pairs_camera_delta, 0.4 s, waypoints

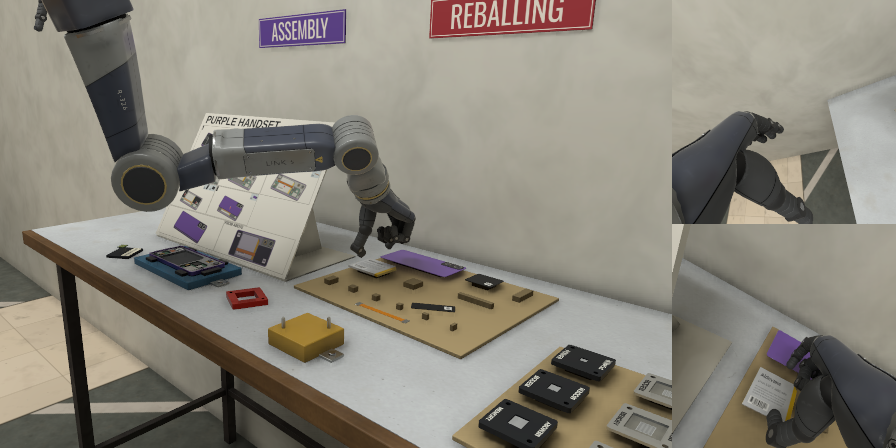R 70 48 957, -14 92 38, 72 -17 67, 38, tips 15 11 113, 15 83 114, 7 43 74, -10 41 66, -22 39 59. L -608 -434 1194, -1 97 25, -40 22 -89, 96, tips 15 12 123, 21 -106 124, 4 -106 125, -13 -107 122, -28 -104 102. Base. Camera 335, 1 -97 -25

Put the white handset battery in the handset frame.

R: position x=-4 y=+29 z=+9 rotation rx=-0.5 ry=+0.1 rz=-0.4 grip=-1 thumb thumb_x=+0 thumb_y=+0 thumb_z=+0 index index_x=+0 index_y=+0 index_z=+1 middle middle_x=+0 middle_y=+0 middle_z=+0 ring ring_x=+0 ring_y=+0 ring_z=+0 little little_x=+0 little_y=+0 little_z=+0 | L: position x=+0 y=+0 z=+0 | base forward=+0 left=+0 turn_left=+0.0
